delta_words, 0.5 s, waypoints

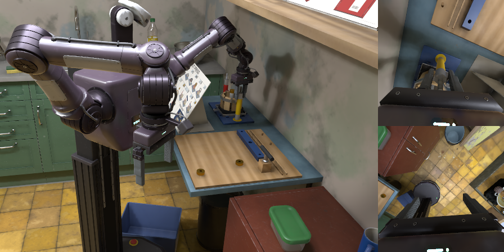R -61 498 735, 0 100 0, -50 0 -87, 110. L 298 690 1709, 0 100 0, -86 0 -51, 36. Base. Camera 842, 2 46 89, 100 -5 0

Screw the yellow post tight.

R right 0 tipaway 0 L right 0 ccw 63 B500500500
